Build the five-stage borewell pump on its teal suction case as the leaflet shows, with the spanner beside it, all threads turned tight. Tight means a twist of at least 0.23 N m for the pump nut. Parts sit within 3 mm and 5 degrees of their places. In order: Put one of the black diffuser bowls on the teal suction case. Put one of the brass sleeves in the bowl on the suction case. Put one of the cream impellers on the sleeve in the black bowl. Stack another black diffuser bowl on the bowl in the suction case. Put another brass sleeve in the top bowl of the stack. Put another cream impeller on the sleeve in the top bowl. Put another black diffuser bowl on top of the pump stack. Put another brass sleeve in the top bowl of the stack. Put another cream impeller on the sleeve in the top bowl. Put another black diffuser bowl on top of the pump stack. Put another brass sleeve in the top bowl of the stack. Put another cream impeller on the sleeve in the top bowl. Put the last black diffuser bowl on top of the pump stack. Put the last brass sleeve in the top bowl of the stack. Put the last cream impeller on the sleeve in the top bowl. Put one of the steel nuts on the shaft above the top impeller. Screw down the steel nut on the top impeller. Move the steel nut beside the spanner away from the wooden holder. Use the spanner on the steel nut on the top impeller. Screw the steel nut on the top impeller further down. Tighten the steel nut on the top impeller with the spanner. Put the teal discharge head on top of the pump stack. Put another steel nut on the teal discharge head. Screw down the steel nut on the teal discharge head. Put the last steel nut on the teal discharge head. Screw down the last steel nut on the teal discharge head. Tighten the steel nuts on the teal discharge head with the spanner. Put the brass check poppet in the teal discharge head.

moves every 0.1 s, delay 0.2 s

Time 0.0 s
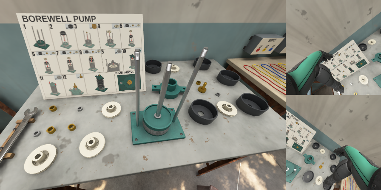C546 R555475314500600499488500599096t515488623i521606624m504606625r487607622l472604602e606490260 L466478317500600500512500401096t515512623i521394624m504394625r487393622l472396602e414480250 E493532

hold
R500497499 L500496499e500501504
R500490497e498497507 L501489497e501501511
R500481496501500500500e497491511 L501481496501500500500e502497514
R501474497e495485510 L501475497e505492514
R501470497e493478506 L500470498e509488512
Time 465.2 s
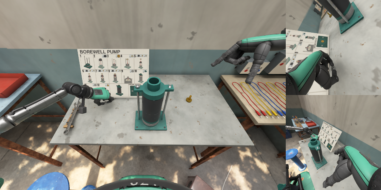C547 R574554326455584469442500582070t515488623i516601625m507544574r490541566l479539560e620563255 L448624350490597524406499465005t518468606i518440608m506455563r490457556l478459551e388566260 E500545

L523451478499520499500
L524451479499520500500
L526451480499519500500
L528452480499518500500
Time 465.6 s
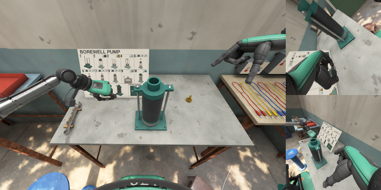C547 R574554326455584469442500582070t515488623i516601625m507544574r490541566l479539560e620563255 L456607342497597526401500489005t518468606i518440608m506455562r490457556l478458551e387562261 E500545

L529452481498518500500e510492522
L530453482498518500500e514491526
L530453484498517500500
L531453485498516500500
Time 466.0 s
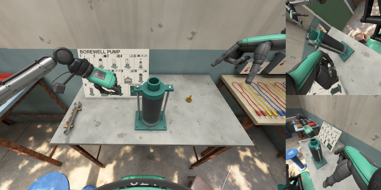C547 R574554326455584469442500582070t515488623i516601625m507544574r490541566l479539560e620563255 L467587333503597525401499515005t518468606i518440608m506455562r490457556l478458551e389559268 E500545

L532454485498516500500
L534455485498517501500
L536459486498518501500
L539463488499518500500
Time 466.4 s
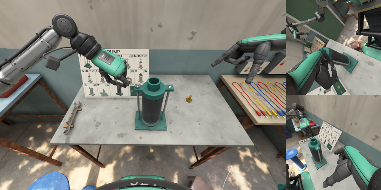C547 R574554326455584469442500582070t515488623i516601625m507544574r490541566l479539560e620563255 L480569327508597521407499538005t518468606i518440608m506455562r490457556l478458551e398555280 E500545

L541471491499519500500
L542480494499520501500
L543492498499520501500e547486522
L544502502499519500500e547489517
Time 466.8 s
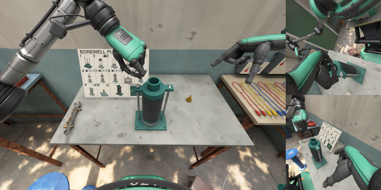C547 R574554326455584469442500582070t515488623i516601625m507544574r490541566l479539560e620563255 L498553321512598516422499563005t518468606i518440608m506455562r490457556l478458551e419548296 E500545

L545514506499519500500e547492513
L545523509499520500500e546487510
L543529510500519501500e543482507
L540528511500518501500e546484503
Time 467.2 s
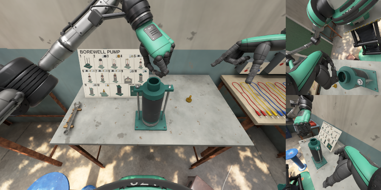C547 R574554326455584469442500582070t515488623i516601625m507544574r490541566l479539560e620563255 L516555323515598510443500582005t518468606i518440608m506455562r490457556l478458551e438543302 E500545

L532525509500514500500
L520520506500509500500
L509513503501504499500
L502509501
